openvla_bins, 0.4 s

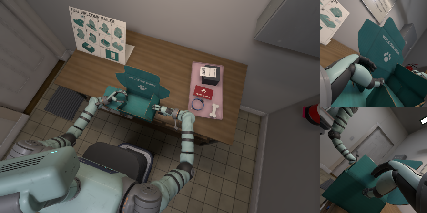R -23 27 937, -65 1 76, -64 -53 -55, 44, tips 13 11 105, 18 67 105, 3 69 105. L -239 -53 992, 93 35 -7, -35 93 -12, 32, tips 17 -19 104, 18 -64 105, 7 -64 105. Base. Camera 1797, 1 -32 -95

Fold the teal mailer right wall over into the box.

117 124 151 122 166 117 140 128 128 128 128 129 128 128 128 128 128 128 128 128 128 128 120 128 128 128 128 128 128 128 128 128 128 128 128
